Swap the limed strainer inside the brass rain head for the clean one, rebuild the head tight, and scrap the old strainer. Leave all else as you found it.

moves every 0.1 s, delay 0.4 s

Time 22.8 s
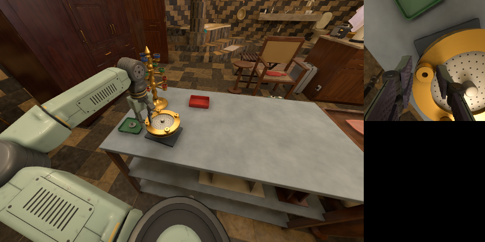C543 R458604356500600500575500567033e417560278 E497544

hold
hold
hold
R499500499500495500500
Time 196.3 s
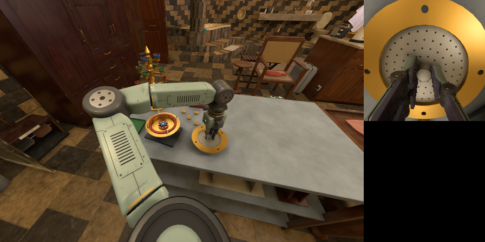C543 R535619349500600500408500461018e449555320 E497544

R454479512
R452487512
R450492512500499501500
R450496513
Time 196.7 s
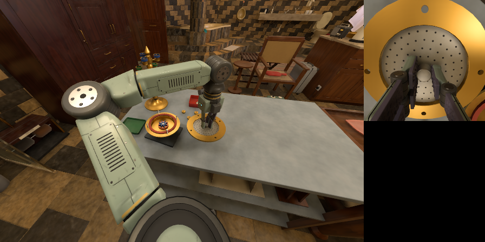C543 R526600351500600500408500461018e444549313 E497544

R449499513
R450502513
R451504512e484514484
R460506510e488513488
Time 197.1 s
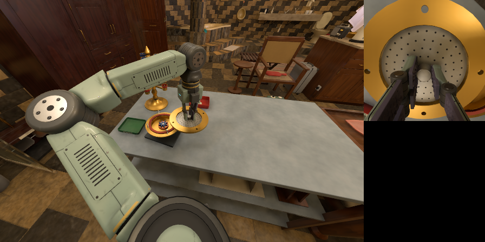C543 R505594356500600500408500460018e434550303 E497544

R473507507
R486504504
hold
hold
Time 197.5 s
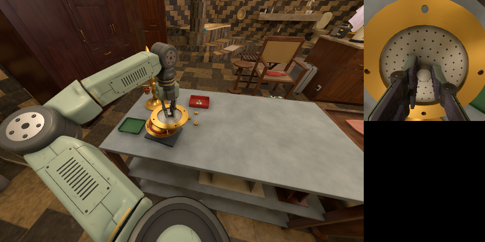C543 R483595362500600500409500459018e426555295 E497544

hold
hold
hold
R500505499
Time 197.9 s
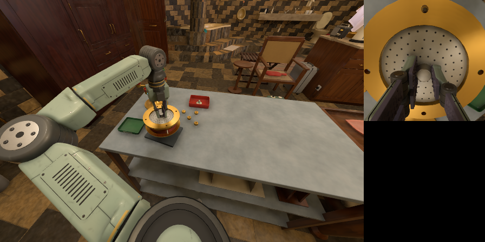C543 R475598364500600500409500459018e424557293 E497544

R500513499500499500500
R500514499
R500510499500500499500
R500508499
R500508500
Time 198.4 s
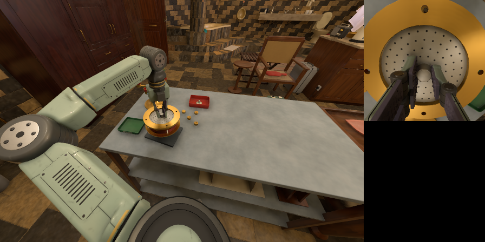C543 R476599364499600500409500459018e424558293 E497544

R501505500
R501501499
hold
R500499500
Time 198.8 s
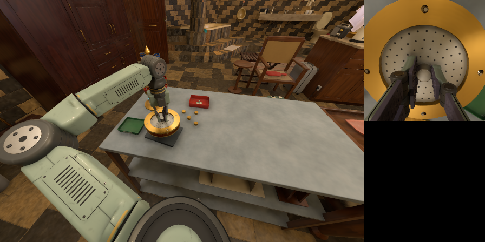C543 R475605364500600501409500459018e423561292 E497544

hold
hold
R500501500499500500524
hold
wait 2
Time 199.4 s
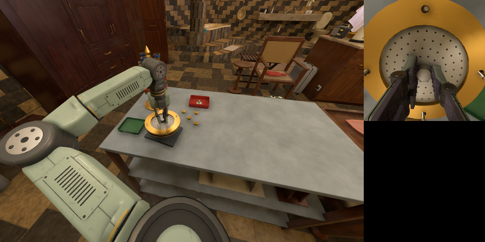C543 R476607364500600501409500459018e422562292 E497544

hold
hold
hold
hold
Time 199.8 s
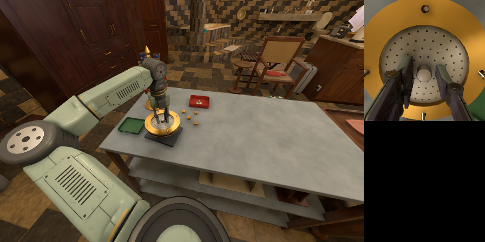C543 R476607364500600500409500459035e423562293 E497544

R500487500
R501475501
R508470507
R517472514
R528481524
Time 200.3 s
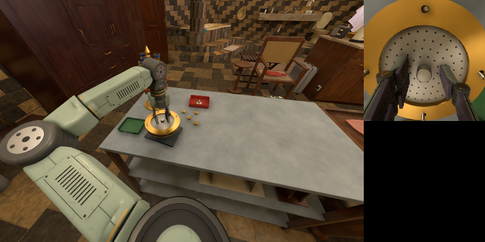C543 R476607364500600499409500459042e423562293 E497544

R537493532
R539504535
R540511535
R539516533
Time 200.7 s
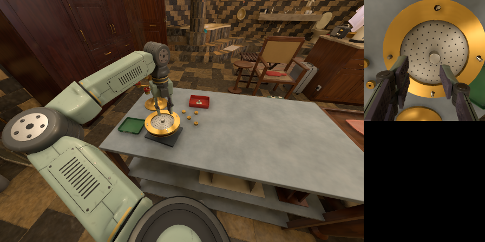C543 R481594368500600500409500459042e427556296 E497544

R538521533
R537525532
R535528531
R534532530
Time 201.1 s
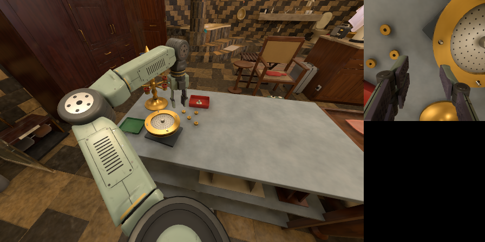C543 R498596383500600499409500459042e442554313 E497544

R531533528
R524530521
R516524514
R508515508
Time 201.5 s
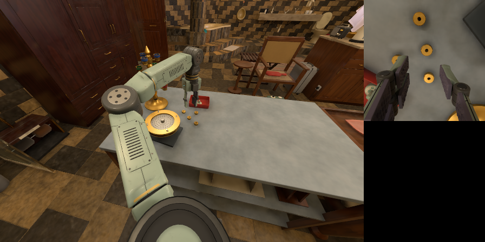C543 R514607397500600499409500459042e457559326 E497544

hold
R500500500501500500500
hold
R500502500
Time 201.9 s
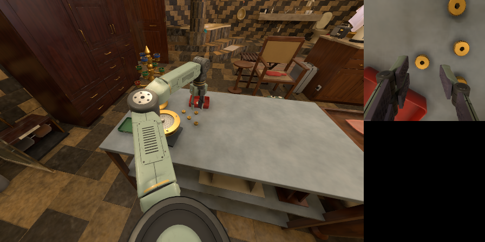C543 R523619405500600499409500459042e470565333 E497544

R500513500
R500523500
R500523500
R500518500501500500500
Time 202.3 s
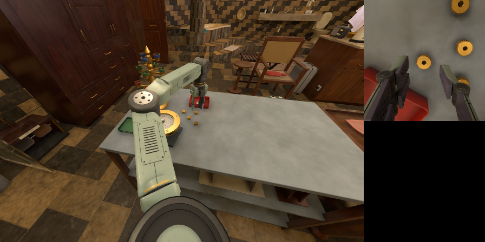C543 R524619406500600500409500459042e470566333 E497544

R500510500
hold
hold
R500500500500500500460
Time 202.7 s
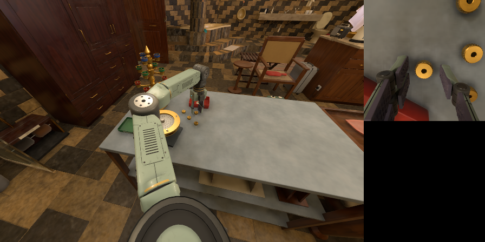C543 R524627406500600500409500459042e469569334 E497544

R500500500500500500460
R500500500500500500460
R500500500500500500463
hold
hold
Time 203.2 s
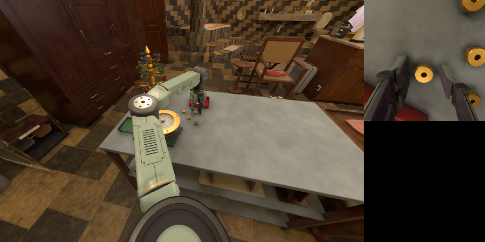C543 R524629406500600501409500459040e469570334 E497544

hold
hold
hold
hold
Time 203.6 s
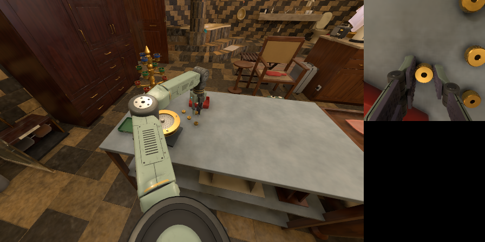C543 R524629406500600501409500459023e469570334 E497544

R500485500500496500500
R499470499500492500500
R491459493500486500500
R482457487500480500500e483480489
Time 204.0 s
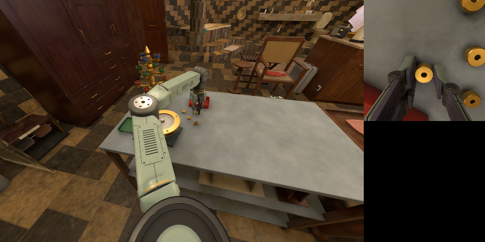C543 R524629406500600501409500459023e469570334 E497544

R472459480499473500500
R465465474499469500500
R461472471499466500500
R460477470499463500500
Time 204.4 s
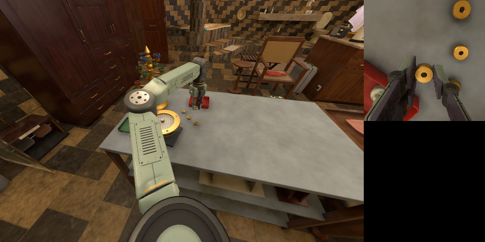C543 R521616404500600501417500444023e468565332 E497544

R457481468499460500500
R457484467499459500500
R456489467499460500500
R455492466499461500500
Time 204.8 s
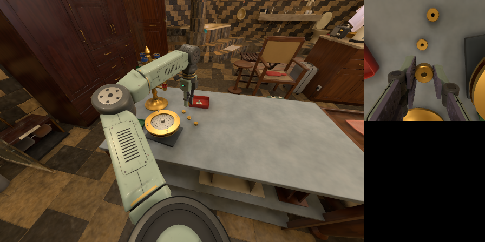C543 R506601392500600501453501412023e454556323 E497544

R454495466499463499500e470492457
R454498466499466500500e472495455
R455503467499472500500
R458507469499477500500
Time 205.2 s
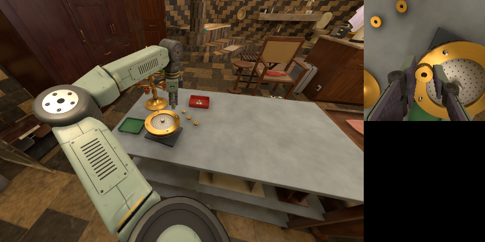C543 R487595378499600501511501401023e438548306 E497544

R464510473499482500500
R474511480500489500500
R487508490500495500500
hold
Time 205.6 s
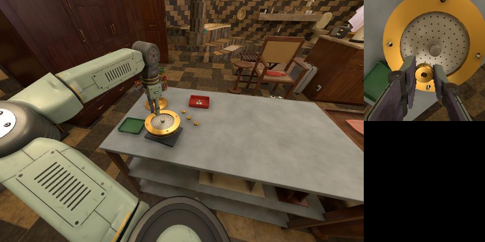C543 R467595363499600501555501416023e426545287 E497544

hold
hold
R499506500500498500500
R499512500500496500500
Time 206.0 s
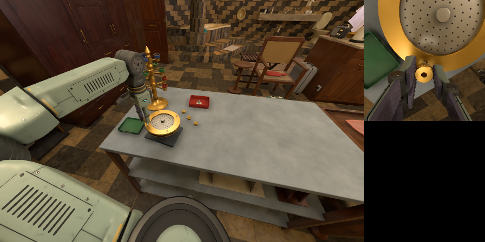C543 R458599356500600500567500425023e421546274 E497544

R499514501500495500500
R500511501500500500500
R500507500500522500500
R499502501501546500500
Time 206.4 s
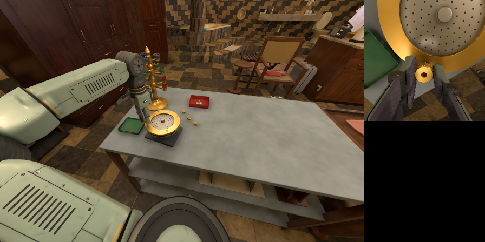C543 R458601356500600500568500427023e420546275 E497544

R499502501500557500500e493522505
R500502501500559500500
R500502501500560500500
R500502501500561500500
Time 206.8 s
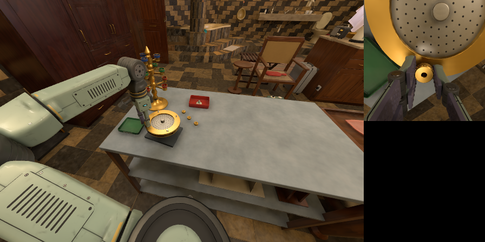C543 R458604356500600500552500414023e419549275 E497544

R500502501500560499500e498510502
R500502501500560499500e499504500
R500502501500559500500
R500502501500559500500e500500500
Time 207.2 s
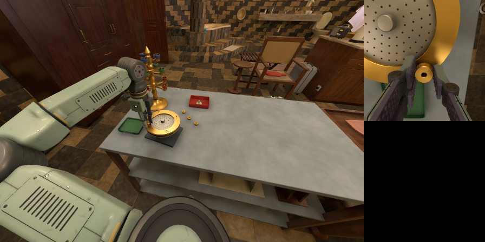C543 R458604356499600500466500406023e417557277 E497544

R500502501500559500500e500499499
R500502500500560500500e499503500
R500501500500560500500e500499499
R500501500500559500500
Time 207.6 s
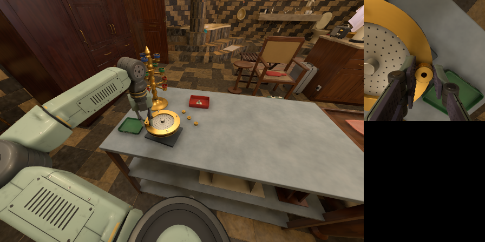C543 R458604356500600500406500467023e417560278 E497544

R500501500500560500500e500499499
R500501500500560500500e500497498
R500501500500559500500
R499501500499560500500e500499500
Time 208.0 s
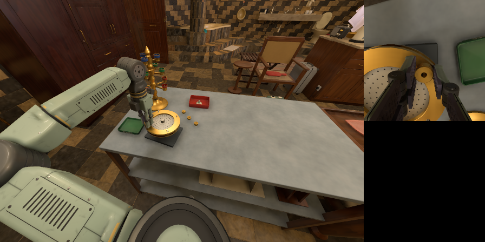C543 R458604356500600500415500553023e417559278 E497544

R499501500499559500500
R499501500500558500500e500499499
R499501500500560500500e501497499
R499501500500559500500
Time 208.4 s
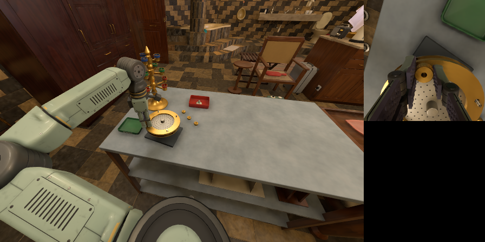C543 R458604356500600500490500600023e416561278 E497544

R499501500500560500500e501498501
R499501500500559500500
R499501501500560500500e499507503
R499501501500555500500
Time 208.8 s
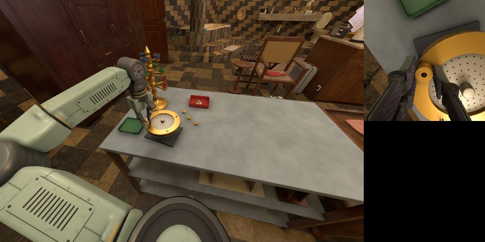C543 R458604356500600500571500570023e417559278 E497544

R499501501500534500500
hold
R499501501501502500500
hold
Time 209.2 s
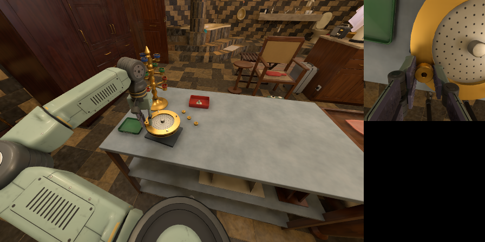C543 R458604356500600499599500489023e416561278 E497544

hold
R499501501500499500510
hold
hold
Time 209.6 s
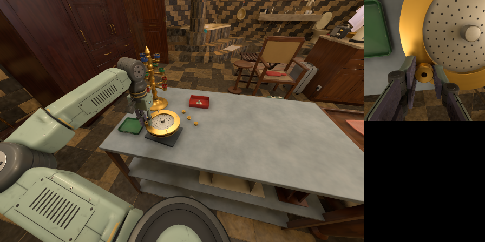C543 R458604356500600500595500468023e416563279 E497544

hold
R501500500500496500500
R500499500500475500500
R500499500500453501500
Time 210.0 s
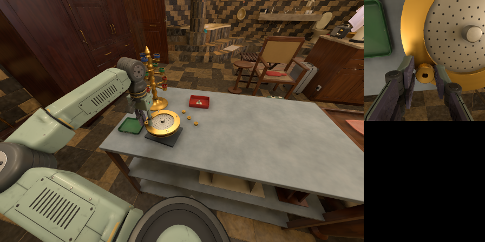C543 R458605356500600500595500469031e416563279 E497544

R500499500500444501500
R500499500500442500500
R500499500500440500500
R500499500501441500500
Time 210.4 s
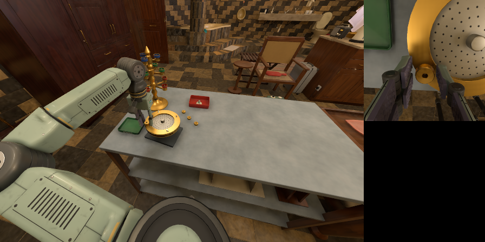C543 R458604356500600500600500495033e416562279 E497544

R500500500501442500500e505480493
R500500500500440500500e503488496
R500500500500441500500e501496499
R500500500500441500500e499502499
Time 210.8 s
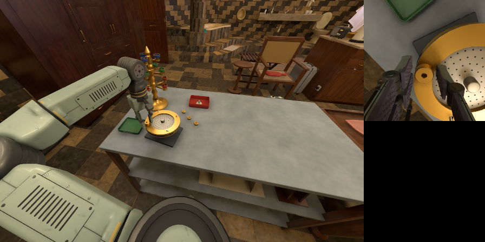C543 R458604357500600499567501574033e418555277 E497544

R500500500500441500500e500500499
R500500500500441500500e501498499
R500500500500441500500e499501499
R500500500500440500500e499500499
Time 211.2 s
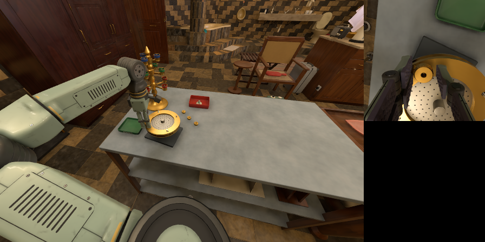C543 R458604356500600500484500599033e419550275 E497544

R500500500500441500500e499502500
R500500500500442500500e500500499
R500500500500440500500e499503500
R500500500500441501500
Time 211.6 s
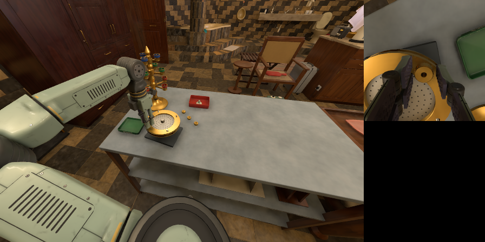C543 R458604356500600500412500548033e419550275 E497544

R500500500500442501500e500500500
R500499500500442500500e500500500
R500500500500442500500e499503501
R500500500500444500467
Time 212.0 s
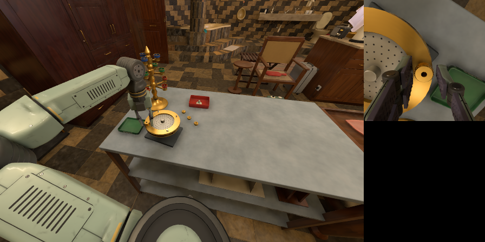C543 R458604356500600500408500462033e419551275 E497544

R500501500500466500500e501497499
R500500500500488500500
hold
hold
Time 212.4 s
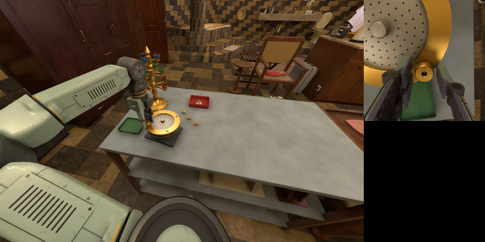C543 R458604356500600500471500404033e419550275 E497544

hold
hold
hold
R500500501500504500500
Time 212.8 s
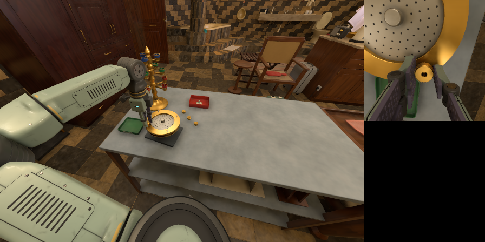C543 R458604356500600500491500400023e419549275 E497544

R500500501500525500500
R500500501500547500500
R500500500500557500500
R500500500500559500500
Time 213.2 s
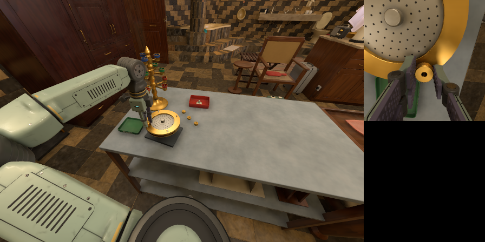C543 R458604356500600500490500401023e419549275 E497544

R500499500500560500500
R500499500500559500500
R500499500500558499500e499503500
R500499500500558500500
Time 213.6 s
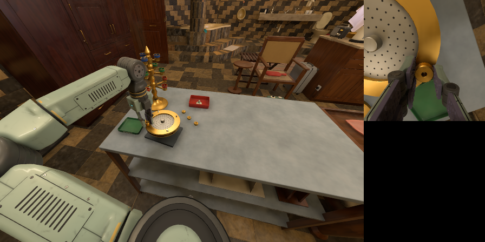C543 R458604356500600500428500430023e418554276 E497544

R500499500500559500500e500498499
R499499500500559500500e501497500
R499499500500559500500
R499499500500560500500e501498500
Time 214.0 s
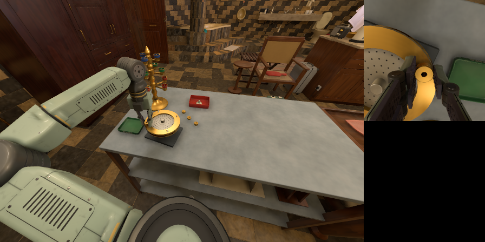C543 R458604356500600500401500513023e417559278 E497544

R499499500500558500500
R499499500500560500500e501497500
R499499500500559500500e500496498
R499499500500559500500
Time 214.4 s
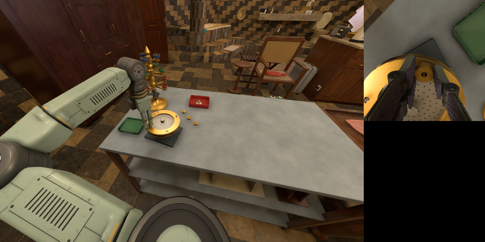C543 R458604356500600500447500585023e416561278 E497544

R499499501500558500500e501497500
R499499501500559500500
R499499501501558501500e500499500
R499499501501559500500e501495499
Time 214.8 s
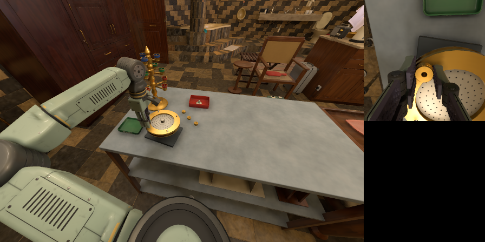C543 R458604356501600500534500594023e417560278 E497544

R499499501500558500500
R499499501501555500500
R499499501501535500500
R499499501501512500500
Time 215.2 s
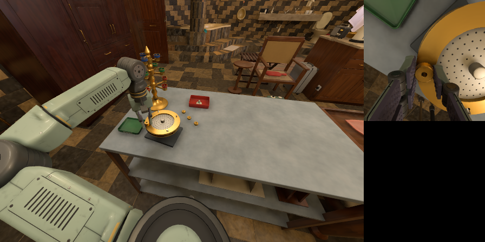C543 R458604356500600499595500532023e417560278 E497544

hold
hold
R500499501500499500510
hold
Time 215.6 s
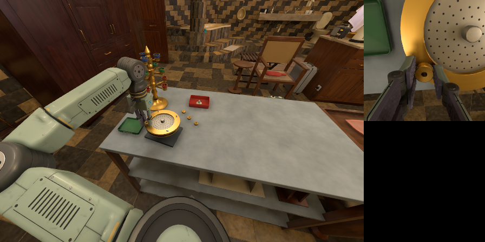C543 R458604356500600500595500469023e416563279 E497544

hold
hold
R500500500500496500500
R500500500500475500500
